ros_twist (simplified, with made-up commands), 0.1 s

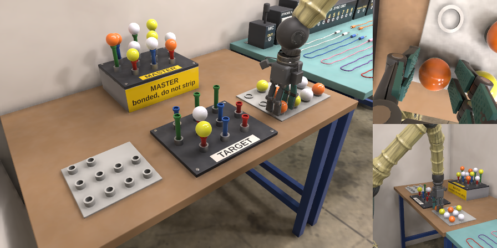R 541 -330 29, 0 0 -100, -29 -96 0, 54. Camera 257 476 514, 54 -63 -56, -78 -63 -4

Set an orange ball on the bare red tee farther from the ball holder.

twist: {linear: {x: 0.001, y: 0.001, z: 0.000}, angular: {x: 0.00, y: 0.00, z: 0.00}}
gripper: {position: 0.054}
